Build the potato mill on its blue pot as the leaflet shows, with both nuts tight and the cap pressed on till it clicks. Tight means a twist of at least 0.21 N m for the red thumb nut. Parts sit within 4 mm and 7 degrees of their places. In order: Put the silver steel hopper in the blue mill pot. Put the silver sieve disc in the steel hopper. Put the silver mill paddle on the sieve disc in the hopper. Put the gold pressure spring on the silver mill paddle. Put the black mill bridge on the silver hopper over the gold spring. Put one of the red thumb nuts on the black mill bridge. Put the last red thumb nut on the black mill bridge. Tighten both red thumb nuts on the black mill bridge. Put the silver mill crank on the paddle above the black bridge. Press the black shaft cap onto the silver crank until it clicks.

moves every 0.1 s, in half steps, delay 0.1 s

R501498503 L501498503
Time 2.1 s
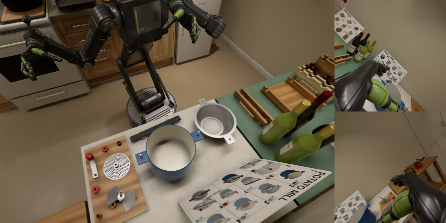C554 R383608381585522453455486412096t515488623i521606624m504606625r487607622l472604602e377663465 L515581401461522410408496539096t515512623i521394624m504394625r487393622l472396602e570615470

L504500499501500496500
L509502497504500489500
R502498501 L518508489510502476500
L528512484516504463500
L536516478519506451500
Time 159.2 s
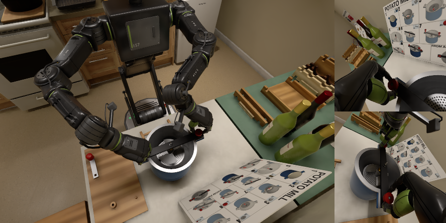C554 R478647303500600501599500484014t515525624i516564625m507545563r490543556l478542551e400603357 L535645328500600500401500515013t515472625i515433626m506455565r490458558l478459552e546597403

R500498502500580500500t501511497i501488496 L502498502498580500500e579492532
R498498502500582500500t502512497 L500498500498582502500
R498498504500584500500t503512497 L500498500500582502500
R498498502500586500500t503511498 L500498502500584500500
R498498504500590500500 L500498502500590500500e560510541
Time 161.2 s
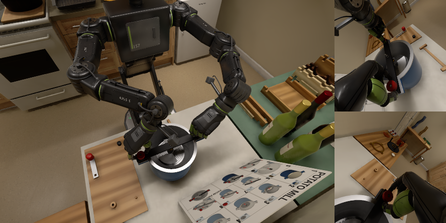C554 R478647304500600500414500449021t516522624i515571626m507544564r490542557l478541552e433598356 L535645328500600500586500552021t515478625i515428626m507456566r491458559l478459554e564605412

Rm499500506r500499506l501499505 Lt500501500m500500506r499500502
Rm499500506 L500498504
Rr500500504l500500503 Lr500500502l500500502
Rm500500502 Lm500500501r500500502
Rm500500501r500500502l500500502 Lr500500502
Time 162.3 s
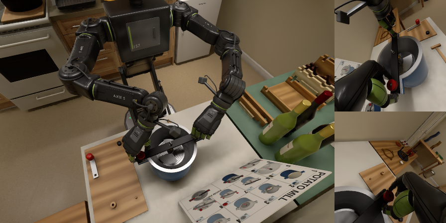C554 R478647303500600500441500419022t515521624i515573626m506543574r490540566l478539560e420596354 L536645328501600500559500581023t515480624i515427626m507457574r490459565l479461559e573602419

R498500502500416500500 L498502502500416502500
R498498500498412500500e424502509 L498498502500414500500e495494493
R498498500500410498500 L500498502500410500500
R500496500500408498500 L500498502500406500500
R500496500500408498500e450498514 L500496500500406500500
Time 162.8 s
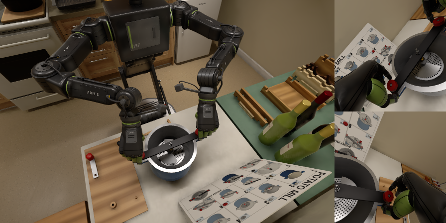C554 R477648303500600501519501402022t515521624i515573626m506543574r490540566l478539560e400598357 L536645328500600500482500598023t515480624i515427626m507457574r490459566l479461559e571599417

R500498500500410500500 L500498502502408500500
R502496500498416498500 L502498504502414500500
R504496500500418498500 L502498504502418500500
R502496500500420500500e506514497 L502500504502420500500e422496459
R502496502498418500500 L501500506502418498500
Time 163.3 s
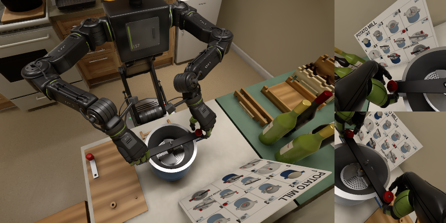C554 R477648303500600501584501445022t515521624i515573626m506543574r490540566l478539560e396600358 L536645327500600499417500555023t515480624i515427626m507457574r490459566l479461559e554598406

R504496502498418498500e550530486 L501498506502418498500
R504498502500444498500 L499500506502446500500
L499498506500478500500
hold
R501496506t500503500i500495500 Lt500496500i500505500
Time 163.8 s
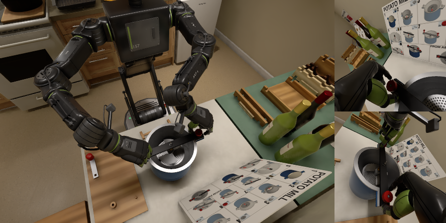C554 R478648302501600501599499490022t515521624i515573626m506543574r490540566l478539560e403604356 L536645327500600500400500510023t515480624i515427626m507457574r490459566l479461559e541598402

Rt500505500i500494500 Lt500494500i500506500
Ri500494500 Li500506500
Rt500504500i500494500 Lt500495500i500506500
Rt499499500i500494500 Lt500501500i500506500
Rt499501500i500497499 Lt500499499i500503499
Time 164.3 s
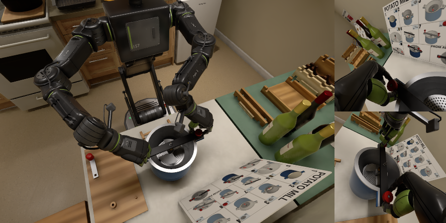C554 R478647303501600501599499490015t516525624i515567626m506543574r490540566l478539560e403604356 L536645328500600500401500510014t515474625i515434626m507457574r490459566l479461559e541598401

Rt500506499i501493498m500500499r500500499l501500499 Lt501493498i501507498m500500499
Rt501513497i502489496m500500497r500500497l501500497 Lt502487497i502510497m500500497r500500497l500500497
Rt501514496i502488496 L500498504500502500500t502485497i502512497l501500497
R500496504500526500500t501514497i502487497m500500497r500500497l501500497 L500498502500528500500i502512496m500500497r500500497
R500496502500560502500t500513497m500500497r500500497 L502498502500560500500m500500497r500500497l501499498
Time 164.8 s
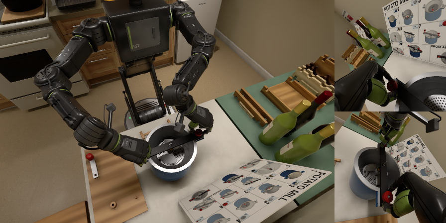C554 R478648302500600501599500487013t516526624i516565625m506544571r490540563l479539557e401604357 L535645328500600500401500513012t515473624i515435626m507456571r490460563l479461557e544598402

R500498502500578502500i501487496m500500497r500500497l500500498 L502498502500578502500i502513496m500500497l500500498e581492532
R500498502500584500500t502512497m500500497r500500497l500500498 L502498502500582502500t501488497m500500497r500500497l500500498
R498498502500584498500 L500498502498582502500m500500497r500499497l500500498
R498498502500586498500m500500497r500501497l500501498 L500498500498584502500
R498498502500590500500e525506491 L500498502500588500500m500500497r500499498l500499498
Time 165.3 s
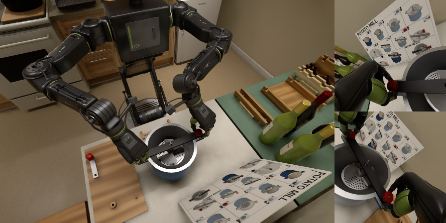C554 R478648303500600500566500425013t515527624i515565625m506544567r490540559l479539554e396598358 L536645328500600500435500576012t516473624i515435625m507456566r490459559l479460554e565598412

R498498502500592500500m500500497l500501498 L500498502500592500500
R498498502500590500500i502487497m500501498r499501499 L500498502498590502500e543508531
R498498502500588500500 L500496502498586502500m500499498r500499499l500499499
R498498502500586500500 L500498502498584502500
R498500504500584500500t502511497i501490497m500501499r500501499l500501499 L500498502498582502500
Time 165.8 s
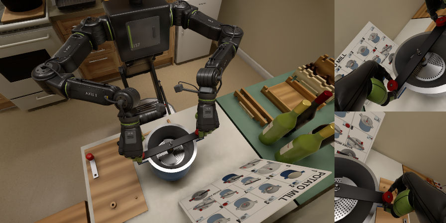C554 R477647303501600500488500401013t515526624i516564625m506545563r490541557l478541551e410599355 L535645327500600500512500599013t516473624i515435625m507456563r490458557l478459552e574601420

R498500504502582500500t502513497i501489497 L500498502500580500500
R498500504502584500500t502512497i501490497r500502499 L498498502500584498500
R500500504502584500500t502510498i501493498e588500502 L498498502498586500500
R500500504502578502500t501506499i500496499r500501500e586492506 L498500504498578500500t499491498i501509498
R500500504500546502500t500502500i500499500r500499500 L498500504498548500500t499497499i500503499
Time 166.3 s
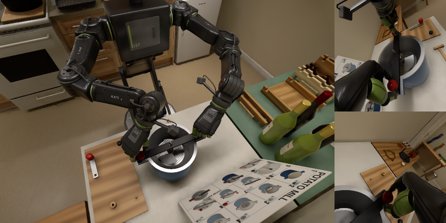C554 R477647303500600500418500443014t515525624i515564625m506545562r490543556l478542551e431599355 L535645327499600500582501558013t517473624i515435625m507455563r490458557l478458551e565605413

Rt500499500i500501500 L498498504t500501500i500499500
R498500504500502500500t500497500i500503500 Lt500503500i501497500
Rt500495500i500506500m500500501r500500501l500500501 Lt499505500i500494500m500500501
Rt500494500i500507500m500500502r500498503l500499503 Lt499506500i500494500m500501505r500501504l500502504
Rt500498500m500498507r500498506 Lt499503500m500502507l500501503
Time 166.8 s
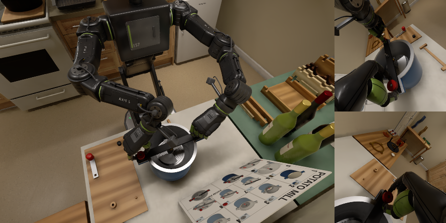C554 R477648303500600500414500449021t515521624i515569625m506545563r490542557l478542551e433599355 L535645327500600500586501551020t516478624i515430625m507455563r490458557l478458551e563605411

Rm500498507r500499504l501498505 Lm500501507r500503504l501503504
R500496502500492500500t500502500m500499508r500500503l500500504 L500498504500492500500m499500506r500501505l501501504
R500496500500460500500m500500505r500500502 L502498502500462500500m499499504l501501504
R498496500498430500500r500500502l500500502e432490494 L502498502500430500500r500499503e552496536
R498496504498418500500r500500502 L500494504500418500500m500500502r500500502
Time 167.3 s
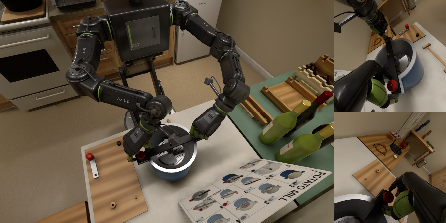C554 R477648303500600500426500433022t515521624i515573625m506543573r490540563l478540557e425598355 L535645327500600500574500567023t516480624i515427625m506457573r490460564l479461558e570605416

R498496504500418500500m500500501r500500502 L497494506500418500500l500500501
R500496502500418500500r500500502l501500501 L498496502500418500500
R500498500500418500500r500500502e429500508 L500500500500418502500
R500500500500416498500 L500498502500416502500
R500498500500414498500l500499501 L500496502500412500500
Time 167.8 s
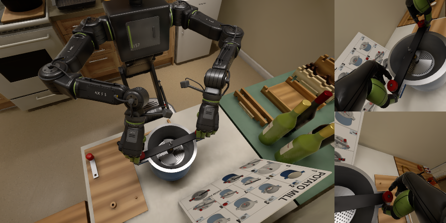C554 R477648303500600500503500400022t515521624i515573625m506543574r490540566l479540559e405598356 L536645327500600500498500600023t516480624i515427625m506457574r491460566l479461559e573598419

R500498502500412500500 L500498504500410500500
R502496502500410500500 L500498504500408500500
R502498502500412498500 L500498502502410500500
R502496500500418498500e488500503 L500498502502416500500
R502496500500420498500 L502500504502420500500
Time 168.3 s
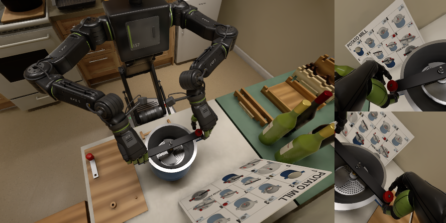C554 R477648303499600501575501434022t515521624i515573625m506543574r490540566l478539560e395600358 L536645327500600499425500567023t516480624i515427625m506457574r491460566l479461559e560596409

R502494502498418498500 L501500506502418500500
R504498504498416498500 L501500506502416500500e406504461
R504498502500430500500e552522488 L499500506502432498500
R504498502500462500500 L499498506502464498500
R501500506 L501500506500488500500
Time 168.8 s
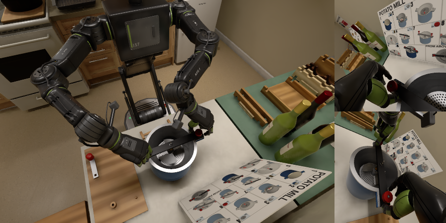C554 R478648302500600501599500488022t515521624i515573625m506543574r490540566l478539560e403605356 L536645327500600500401500512023t516480624i515427625m506457574r491460566l479461559e541598402

L501494506
Rt500505500i500495500 Lt500495500i500505500
hold
Rt500505500i500495500 Li500505500
Rt500499500i500495500 Lt499496500i499505500
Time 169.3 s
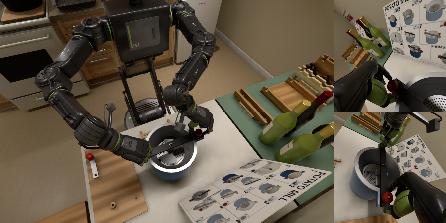C554 R478647303500600500599500490017t515525624i515569626m506543574r490540566l478539560e403605356 L536645328500600500400500510017t515476624i516431625m506457574r491460566l479461559e541598401

Rt500499500i500495500 Li500505500
Rt500501500i500499500 Lt500501500i500505500
Rt500507499i500495499m500500499r500500499l500500499 Lt501496499i501505499m500500499
Ri501495498m500500497r500500497l501500497 Lt501490498i501508498m500500497r500499498l500499498
Rt501508498i501493498 Lt501485496i501512496r500500497l501500497
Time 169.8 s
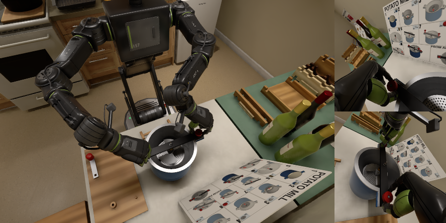C554 R478648303500600501599500490015t515525625i515566626m506543573r490540565l478539559e403605356 L536645327500600500400500510014t515475624i516435626m506457574r491460566l479461559e541598401

Rm500500497r500500497l501501497 Lt501487497m500500497l501500497
R502498504500512500500t500507499m500500497r500500497 L502498504500514500500t501486497i502513496m500500497r499500497l501500497
R500498504500544500500i501493499m500500497r500500497l500500498 L502498502500544500500m500500497r499500497e546488516
R500498502500572500500t501508499m500500497r500500497l500500498 L502498502500570502500m500500497r500500497l500500498
R500498502500582500500i500493498m500500497r500501498e469476508 L502498504500580502500m500500497r500499497l500500498
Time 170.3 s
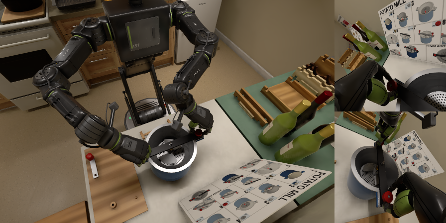C554 R478648303500600501595500469013t514526624i516566625m507544568r490540561l479540555e398604358 L536645327501600500405501531012t515473624i515435625m506457569r490460561l479461555e551596405

R500498502500582500500t503508498i501491497m500500497r500501498l500501498 L502498502500582500500
R500500502500582500500t503511498i501489497m500500497r500501498 L500498500500582500500i502514496m500500497r500499497l500499498
R498498502500588500500t502512497i501488497m500501498l500501498 L500498502498588502500
R498498502500592500500t502513497i501487497m500501498r499501498 L500498502498590502500
R500498502500592500500t502513497l500501499 L500498502500590502500m500499498r500499499l500499499
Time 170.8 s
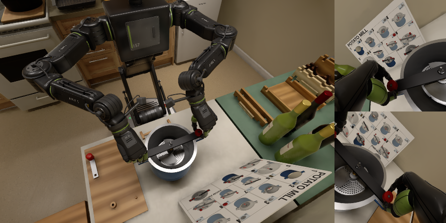C554 R477648303500600500537500407013t515527624i515565625m507544564r490541557l478541552e398598357 L535645327501600500463500593012t516473624i515435625m506456565r490459557l479460552e569597415

R498498502500590500500 L500498502500588502500
R498500502500586500500r500501499 L500498502498586502500
R498500502500584500500 L500498502498584502500t499487496r499499499l500499500e509510507
R498500502500584500500 L500498500498582500500
R498500504500584500500 L500498500500582500500
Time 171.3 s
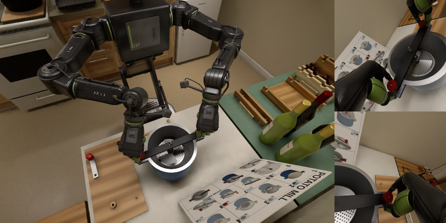C554 R477647303500600500466500406013t514526625i515564625m507544563r490543556l478542551e416598354 L535645327500600500535500594012t516473624i515435625m506455563r490458556l478458551e574601419

R498500504502584500500 L500500502500582500500
R498500502502586500500i502489497 L500500502500584500500t499487497i502513496
R498500504500562500500t501507499i501495499 L500500502500564500500t499494499i501506499
R498500504500528500500t501500500i500501500e534496504 L498500504500532500500t499500500i500499500e464500478
Rt501498500i500503500 Lt499502500i500497500
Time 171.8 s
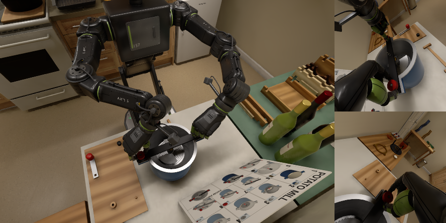C554 R477647303500600500415500448014t514525625i516564625m507544563r490543556l478542551e433600355 L535645327500600499585501552013t517473624i515435626m506455563r490457556l478458551e563605412

R500500502t500496500i499504500 Lt499504500i500496500
Rt501494500i500507500m500499503r500499502l500499502 Lt499506500i500493500m500501503r500501502l500501502
Rt501496500m500500506r500499504l501498503 Lm500500506r500501504
Rt500499500m500500506r500497505l501497504 Lt499502500m500500506r501503505l501502505
Rm500500506r500499506l501499505 Lm500500506r500501506l501501504
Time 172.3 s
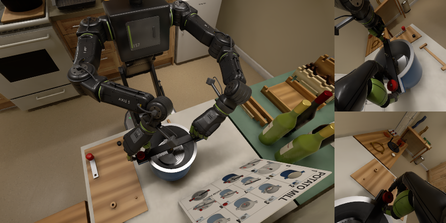C554 R477648303500600500414500449023t515519625i515572625m507544567r490541559l478540554e433599355 L535645327500600500586500551023t516480624i515427626m506456567r490459559l478459553e563605411

Rt500501500m500499505 Lm500501505r500500504l500500503
Rr500501503l500500503 Li500501500m500500504r500499503l500500502
Rm500500502r500500502 Lr500500502l500500502
Lr500500502
Rr500500501l500500501
Rr500500501 Lr500500501
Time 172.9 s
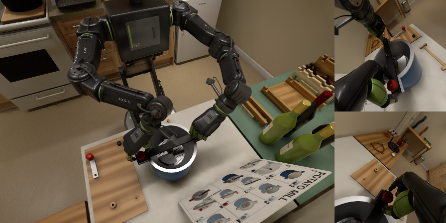C554 R477648303500600500414500448023t515520625i515573625m507543574r490540566l478539560e433599355 L535645327500600500586500551023t515480624i515427626m506456574r490459566l479461559e563605411

Ll501501501
hold
L498498504
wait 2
R500498502500494500500 L500498504500494500500
R500498502500466500500 L502498502500464500500
R498496502498434500500 L502496502500432500500e552490536
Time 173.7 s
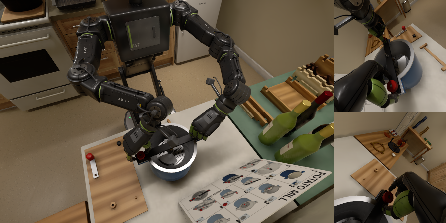C554 R477648303500600500417500444023t515520625i515573625m507543574r490540566l478539560e430599355 L535645327500600500583500556023t515480624i515427626m506456574r490459566l479461559e566605413

R498496502498418500500 L502496504500420500500
R498496502500418500500e426494499 L498496504500420502500
R498496500500422500500 L498496502500420502500e516478514
R500498500498420500500 L500498502500418500500
R502500502498418500500e432500510 L500500502500416500500
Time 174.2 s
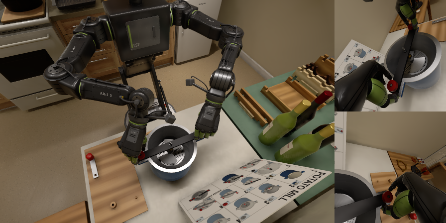C554 R477648303500600500476500403023t515520625i515573625m507543574r490540566l478539560e409599355 L535645327500600500524500597023t515480624i515427626m506456574r490459566l479461559e574599420

R502496502500414500500 L498496502500414500500
R500496502500412500500 L498496504500412500500
R500498502500408498500 L500496502500408500500
R502496500500412498500e469502508 L502498502500410500500
R502496500500418498500 L502500504502416500500
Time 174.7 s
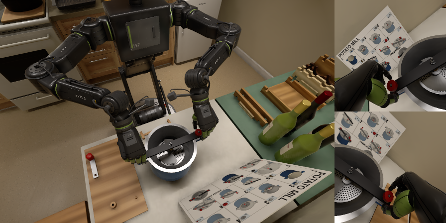C554 R477648303499600500556501417023t515520625i515573625m507543574r490540566l478539560e396599358 L535645327500600499445500584023t515480624i515427626m506456574r490459566l479461559e564594412

R504494500500420498500 L502500504502420500500
R502500502500418500500 L499500506502418500500
R502498502498418500500 L499498506502418500500
R502496504498426498500 L499498506502426500500
R504496504500454498500 L500498504502454498500
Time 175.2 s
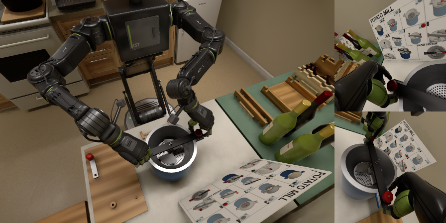C554 R478648302500600500597500477023t515520625i515573625m507543574r490540566l478539560e401604357 L536645327500600500403500523023t515480624i515427626m506456574r490459566l479461559e544596402

R502498504500484500500
R502496504 L503498506500498500500
Rt500506500i500495500 Lt500495500i500506500
hold
Rt500506500i500495500 Lt500495500i500506500
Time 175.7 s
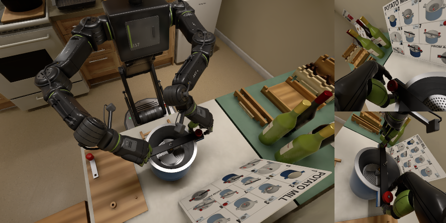C554 R478648303500600501600500490018t515523625i515570625m507543574r490540566l478539560e403604356 L536645328500600500400500510019t515477624i515430626m506456574r490459566l479461559e541596401

Rt500501500i500495500 Lt500495500i500506500
Ri500495500 Li500506500
Rt500504499i500498499 Lt500498500i500504499
Rt500510498i500494498m500500499r500500499l501500499 Lt501493498i501509497m500500499r500500498l500500499
Rt501514496i501490497m500500497r500500497l501500497 Lt501488497i502513496m500500497r500500497l500500497
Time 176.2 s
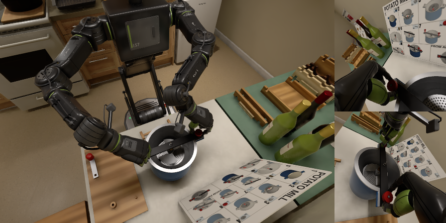C554 R478648303500600501599500490015t515525625i515566625m507543574r490540566l478539560e403604356 L536645328500600500400500510014t515474625i515434626m506456574r490459566l479461559e541596401

R500498504500508500500t501516496i502488497 L500498504500508500500t501487496i502513496r500500497l501500497
R500498504500538500500t501514496m500500497r500500497l501500497 L500498502498538500500t501486497i502514496m500500497r500500497e541488513
R500498502500568502500m500500497r500500497l501500497 L500498502498568500500m500500497r500500497l501499498
R500498504500580502500t501510498i501493498m500500497r500500497 L502498504500580502500t502487497i502515496m500500497r500500497l500500498
R500498502500582500500t502510498i501491498m500500497r500500497l500500498 L502498502500582502500m500500497r500500497l500500498
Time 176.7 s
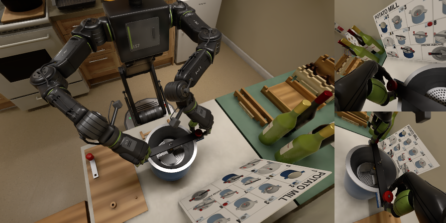C554 R477648303499600500587501451012t514527624i516566625m507544568r490540561l480539555e396603358 L536645328500600500413500549012t516472624i515435626m507456569r490460561l479460555e554594406

R500498502500584498500t503512497i501489497m500500497r500500497l500500498 L500498500500582502500m500500497r500500497l500500498
R500498502500588498500t503513497i501488497m500500497l500501498 L500498502500586502500e566504540
R500498502500590500500m500500497r500501498 L500498502498590502500t499487497m500500497r500499498l500499498
R500498502500592500500m500501498l500501499 L500498502498592502500
R498500502500590500500m500501498l500501499 L500498502498588500500e537506531
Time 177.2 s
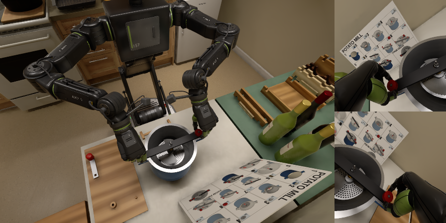C554 R477648303500600500532500405012t514527624i516565625m507544564r490541558l479540552e400599357 L535645327500600500468500595012t515473625i515435626m507456565r490459558l479460552e571596417

R498500502500588500500r499501499 L500498502498586500500t500487496m500499498r499499499l500499499
R498498502502586500500 L500498502498584500500
R498500502502584500500 L500498502500582502500
R498500502502582500500t503514497r500501499l500501499e583500496 L500498502500580500500r500499499
R498500502502582500500 L498500502500582500500
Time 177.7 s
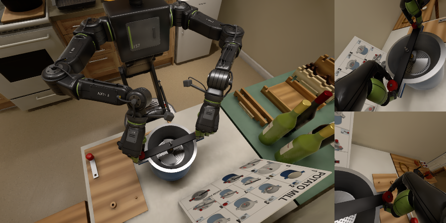C554 R477648303501600500455500411013t514526624i516564625m507545563r490542557l479541551e419599354 L535645327500600500545500589013t515473624i515435626m507455562r490458557l478459551e573602419

R498502502502584500500 L498500502500584500500
R498502504502572500500t502509498i500494498 L498500504498572500500t499492498i501509498
R498500504502540502500t501502500i500499500 L498500504498540500500t499498500i500501500
Rt500498500i500502500e520488502 Lt500501500i500498500e483500488
Rt500497500i500504500 Lt500503500i500496500
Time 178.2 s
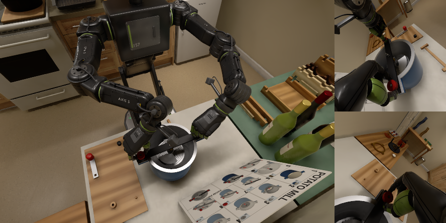C554 R477648303500600500414500449015t514525625i516565625m507545563r490542556l478542551e433599355 L535645327499600500586501551015t516474624i515435626m507455562r490458556l478459551e564604412

Rt500494499i500507500m500500502r500499502l500499501 Lt500507500i500491500m500500502r500501502l500501501
Rt501495499m500499506l500498504 Lt499507500i500491500m500501506l501502503
Rt501498500r500499506l501498506 Lt499502500i500492499r500502506l501502505
Rm499500506r500499504l500500504 Lm499500506r500501504
R500498502498486500500t500501500m499500506l500500502 L500498504500488498500m499500506
